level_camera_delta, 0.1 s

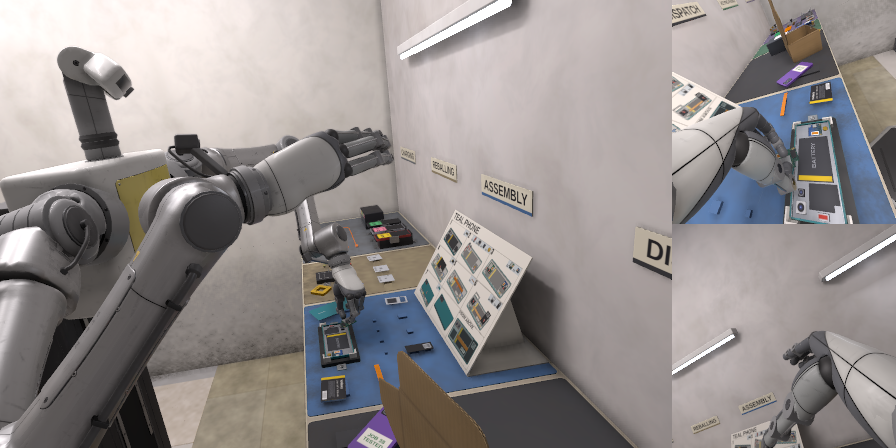R -5 76 555, 36 24 90, 88 -41 -24, 104, tips 9 -10 133, 25 112 135, 7 113 135, -11 113 131. L -44 566 982, -15 99 -4, -54 -5 84, 1, tips 18 -38 123, 19 -63 125, 7 -48 70, -11 -45 62. Base. Camera 628, -4 28 96, 99 13 0

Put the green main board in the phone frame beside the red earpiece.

R500500500500500500500 L480507516501519502499t501494498i501506497m500500500r500500500 B500500500
